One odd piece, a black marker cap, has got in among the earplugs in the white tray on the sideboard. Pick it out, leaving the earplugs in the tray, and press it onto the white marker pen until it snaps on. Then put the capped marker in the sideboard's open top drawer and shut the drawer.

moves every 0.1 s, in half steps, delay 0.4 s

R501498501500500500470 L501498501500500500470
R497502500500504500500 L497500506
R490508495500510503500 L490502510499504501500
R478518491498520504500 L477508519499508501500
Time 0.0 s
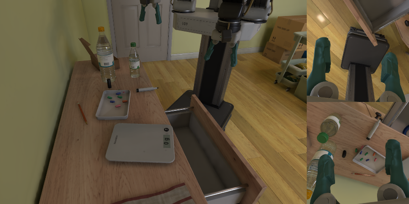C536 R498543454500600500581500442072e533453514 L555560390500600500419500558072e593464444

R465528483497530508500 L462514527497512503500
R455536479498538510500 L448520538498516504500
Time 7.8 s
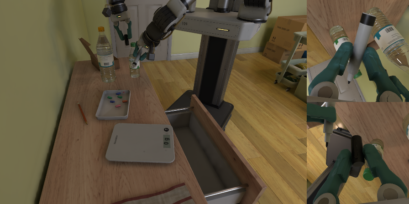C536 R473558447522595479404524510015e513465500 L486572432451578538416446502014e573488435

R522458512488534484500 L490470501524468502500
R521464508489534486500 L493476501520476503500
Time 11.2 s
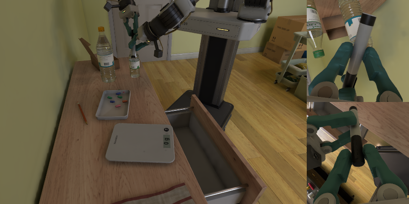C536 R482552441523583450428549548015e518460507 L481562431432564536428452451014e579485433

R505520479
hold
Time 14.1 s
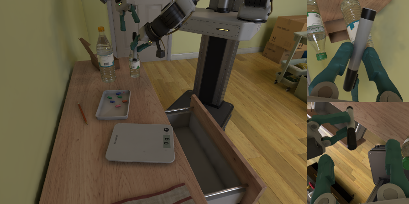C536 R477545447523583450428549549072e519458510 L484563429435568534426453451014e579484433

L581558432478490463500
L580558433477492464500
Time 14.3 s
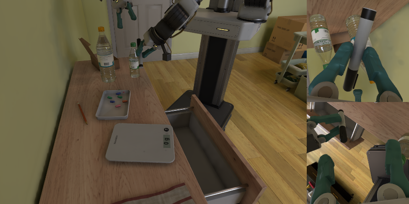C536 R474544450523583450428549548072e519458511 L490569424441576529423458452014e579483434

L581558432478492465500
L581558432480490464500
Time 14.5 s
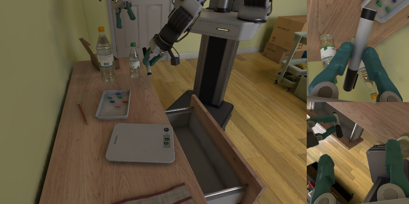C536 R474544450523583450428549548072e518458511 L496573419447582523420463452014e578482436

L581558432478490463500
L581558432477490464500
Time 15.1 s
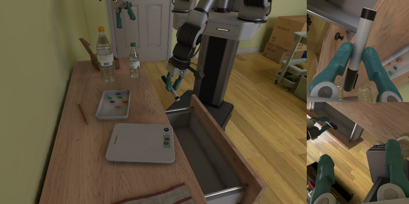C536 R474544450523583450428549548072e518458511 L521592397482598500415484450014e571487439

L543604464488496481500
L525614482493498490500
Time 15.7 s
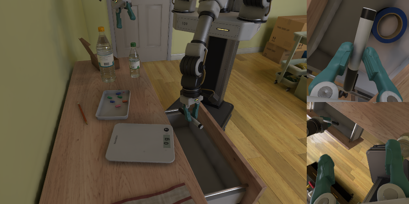C536 R474544450523583450428549548072e518458511 L539616381511598483416500446014e563507438

L501558504
L500530503
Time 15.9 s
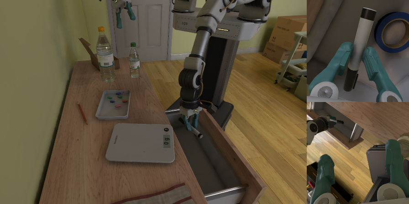C536 R474544450523583450428549548072e518458511 L539628381512598483416501446014e563518437

hold
hold
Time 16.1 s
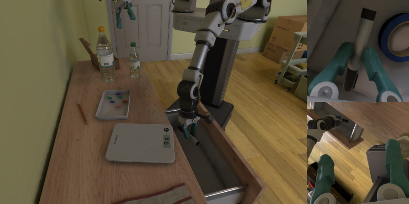C536 R474544450523583450428549548072e518458511 L539638381512598482416501445014e565530437

hold
R501500501 L501498501
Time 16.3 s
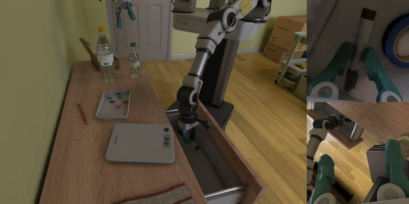C536 R474544450523583450428549548072e518458511 L539643381512598482416500446014e567538437

R501508501e497512500 L501508501e501514499
R501524501e497528500 L501524501e501530499
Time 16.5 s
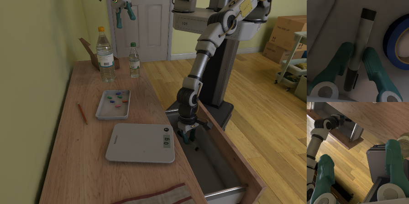C536 R474544450523583450428549548072e518458511 L539644381512598482416500446014e568540437

R501540501e497542500 L501540501e503546500
R503548500e497548497 L501546501e504554499
R503544500e499546499 L501542501e503548500
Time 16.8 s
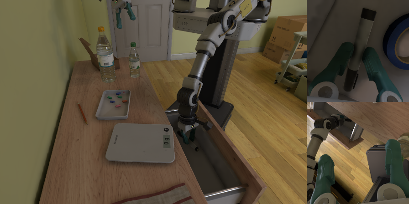C536 R474544450523583450428549548072e518458511 L539644381512598482416500446014e568540437

R503530500e503540500 L501532501e499534499
R501512501 Le497516500
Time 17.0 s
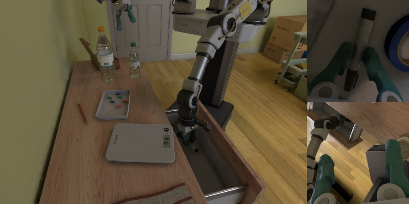C536 R474547450523583450428549548072e518460511 L539647381512598482416500445014e568542437

hold
hold
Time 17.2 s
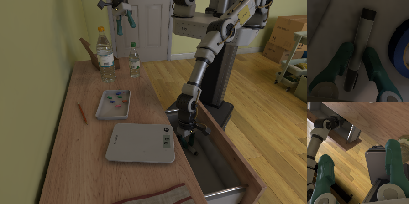C536 R474552450523583450428549548072e518464511 L539652381512598482416500445014e568547437

hold
L504506502
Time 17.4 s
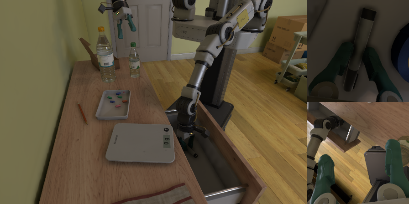C536 R474555450523583450428549548072e518468511 L539654381512598482416500445014e568550437

L504506502500500500520
hold
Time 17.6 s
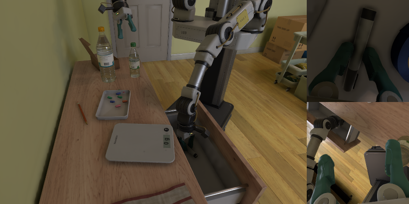C536 R474555450523583450428549548072e518469511 L539654381512598482416500445014e568551437

hold
hold
hold
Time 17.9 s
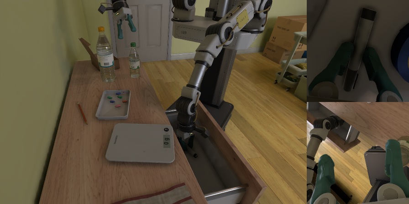C536 R474555450523583450428549548072e518469511 L539654381512598482416500445014e568550437

L501488501
L501470501500500500490
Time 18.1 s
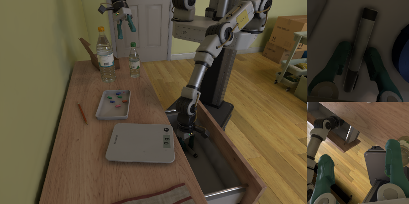C536 R474555450523583450428549548072e518469511 L539655381512598482416500445030e568551437

L500438500500500500466
L500406500
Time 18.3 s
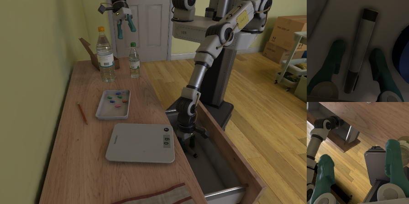C536 R474555450523583450428549548072e518469511 L539655381512598482416500445034e568551437

L501386501
L501376501
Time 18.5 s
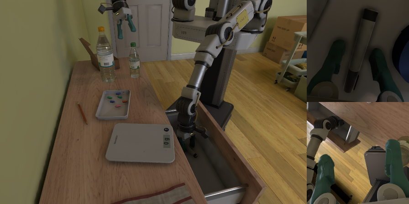C536 R474555450523583450428549548072e518469511 L540654381512598482416500446034e568550437

L504376502
L506376500501498501500
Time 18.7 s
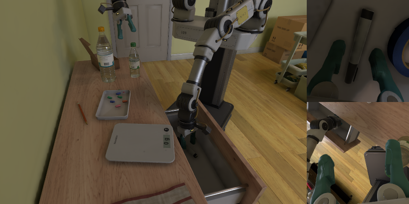C536 R474555450523583450428549548072e518469511 L539648381512598482416500446032e565544437

L526392495504492507500
L551414490507482516500
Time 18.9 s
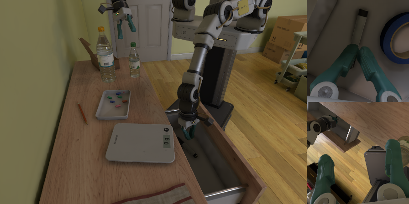C536 R474555450523583450428549548072e518469511 L539636381511598482416500446000e563532437

L574448488509474521500
L582476488511470526500
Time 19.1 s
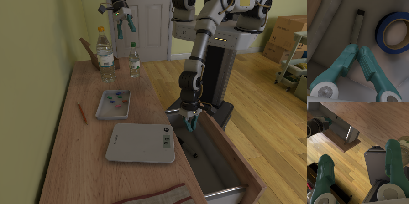C536 R474555450523583450428549548072e518469511 L540624381511598482416499446000e562521439

L587494487511468526500
L588498486512468527500
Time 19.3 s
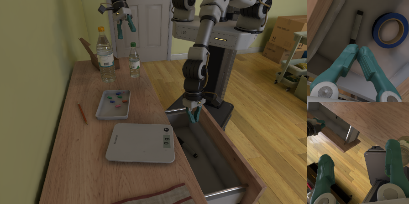C536 R474555450523583450428549548072e518469511 L542614381508598483418497443000e564511439

L588500486510470529500
L587500484510470529500
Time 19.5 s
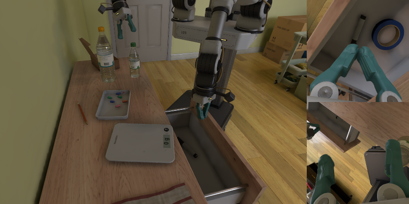C536 R474555450523583450428549548072e518469511 L549610380502599486424493436000e570503437

L575524487509472524500
L558556489508478520500
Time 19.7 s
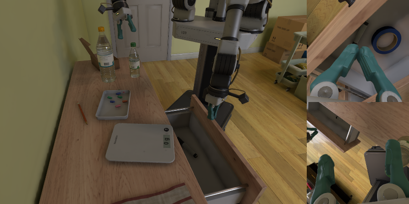C536 R474555450523583450428549548072e518469511 L558610378495599490432489428000e577499432

L529584492504486513500
L499594493
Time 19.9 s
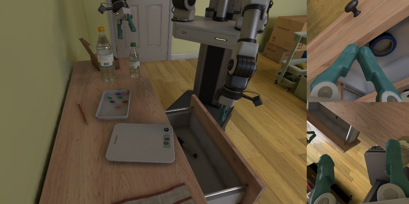C536 R474555450523583450428549548072e518469511 L564610377488599492439486422000e586497427

L469570493
L454536492499500501500
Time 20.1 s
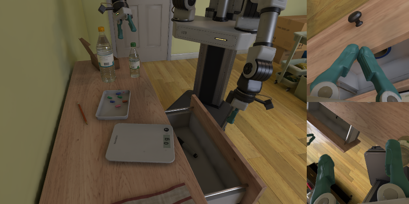C536 R474555450523583450428549548072e518469511 L573613375479597494450483415000e596497423

R500498503 L440508488497500508500
L428500485495500518500
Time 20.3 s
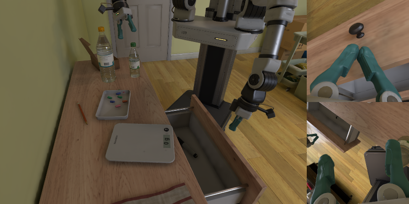C536 R474555450523583450428549548072e518469511 L575622374475597494454483413000e601503418

L414500482492500529500
L402498480490502536500
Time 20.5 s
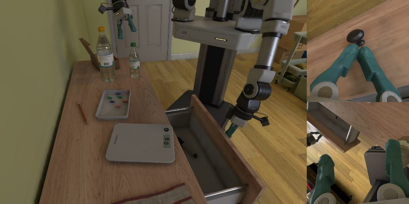C536 R474555450523583450428549549072e518469511 L573628374475597494455483413000e600510416

R500500500 L400498479489502541500
L400496479490500542500
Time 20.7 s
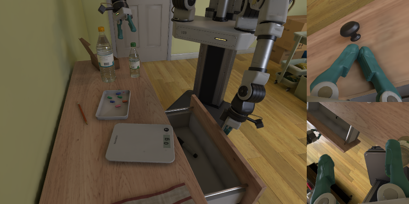C536 R474555450523583450428549548072e518469511 L567629372472596493455481413000e598513416

R501498501 L403494479490500542500
R500498503 L403492479490500542500
